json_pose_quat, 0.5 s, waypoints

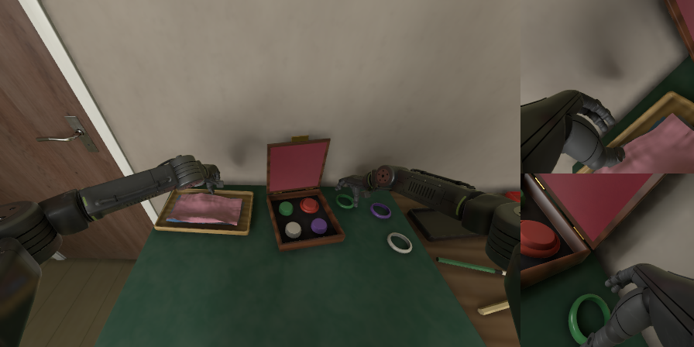R 651 -329 42, 2 1 -100, 90 42 3, 79, tips 13 -7 104, 20 85 105, 5 85 105, -8 34 55, -18 33 50. L 626 157 123, 14 -1 -99, -99 10 -14, 30, tips 13 -18 105, 20 -61 105, 5 -61 105, -8 -33 56, -18 -32 50. Base. Head 0 41. Camera 139 -1 605, 75 0 -66, 0 -100 0
{"right": {"position": [0.651, -0.329, 0.042], "rotation": [0.007, 0.536, 0.844, 0.010], "gripper": 0.079, "thumb": [0.013, -0.007, 0.104], "index": [0.020, 0.085, 0.105], "middle": [0.005, 0.085, 0.105], "ring": [-0.008, 0.034, 0.055], "little": [-0.018, 0.033, 0.050]}, "left": {"position": [0.626, 0.157, 0.123], "rotation": [0.047, -0.670, 0.739, -0.051], "gripper": 0.030, "thumb": [0.013, -0.018, 0.105], "index": [0.020, -0.061, 0.105], "middle": [0.005, -0.061, 0.105], "ring": [-0.008, -0.033, 0.056], "little": [-0.018, -0.032, 0.050]}, "base": [0.000, 0.000, 0.000], "head": [-0.001, 0.717]}

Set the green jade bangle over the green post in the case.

{"right": {"position": [0.653, -0.330, 0.012], "thumb": [0.012, -0.006, 0.104], "index": [0.020, 0.084, 0.105]}, "left": {"rotation": [0.047, -0.670, 0.739, -0.052], "index": [0.020, -0.062, 0.105], "little": [-0.017, -0.033, 0.050]}}
